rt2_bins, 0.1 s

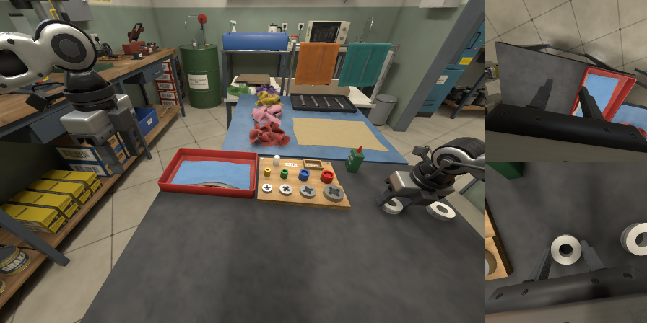R 457 -425 19, 23 -2 -97, -11 -99 0, 53. L 437 253 193, 0 -1 -100, 99 -10 0, 50. Base. Head 0 39. Camera 126 0 438, 78 0 -63, 0 -100 0

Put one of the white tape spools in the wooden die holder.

0 128 128 128 128 128 128 143 128 128 128 128 128 128 138 128 128 128 128 128
